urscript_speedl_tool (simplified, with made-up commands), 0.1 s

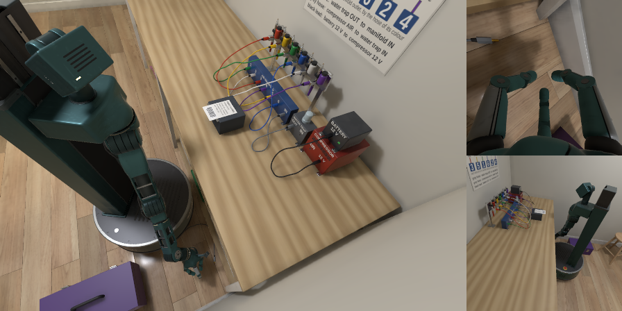R -73 1313 91, 33 80 -50, -51 -30 -80, 30, tips 0 -23 152, 20 12 153, -21 12 153. Base. Camera 1432, 8 84 54, 100 -9 0

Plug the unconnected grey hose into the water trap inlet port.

speedl(in_tool([-0.018, -0.011, 0.028, 0.00, 0.00, 0.00]), a=5)
rq_move(202)
set_thumb([0.000, 0.000, 0.000])
set_index([0.000, 0.000, 0.000])
set_middle([0.000, 0.000, 0.000])
set_base([0.000, 0.000, 0.00])
